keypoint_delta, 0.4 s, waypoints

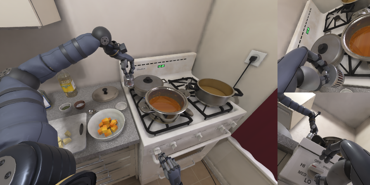R 123 652 246, -47 -1 88, 1 -100 0, 35, tips 15 22 125, 23 72 125, 6 72 125, -10 41 65, -22 40 58. L -58 280 519, 1 100 -1, -69 0 -73, 7, tips 14 -40 124, 23 -59 125, 6 -63 125, -10 -43 56, -22 -42 51. Base. Head 32 38. Camera 1474, 0 62 79, 100 0 0

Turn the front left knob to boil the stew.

R513500473500496501501505501t500499500i500500500m500500500r500500500l500500500 L501499499504500505495500496t501482493i499508497m500510495r500500500l501500500 B500500500
